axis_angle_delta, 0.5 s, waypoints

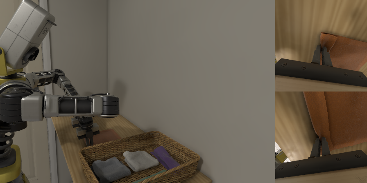R 362 -11 20, 13 -1 -99, 99 -9 13, 6. L 377 154 18, 12 -1 -99, 99 -9 12, 7. Base. Camera 53 -903 532, 55 81 -21, 83 -55 4

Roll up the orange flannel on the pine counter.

right position: 0.1 0.1 0.1; rotation: 0.36 -0.93 0.05 0.2; gripper: 0.0
left position: 0.0 0.0 -0.1; rotation: 0.15 0.99 -0.03 0.2; gripper: 0.8
base: 0.0 0.0 0.0
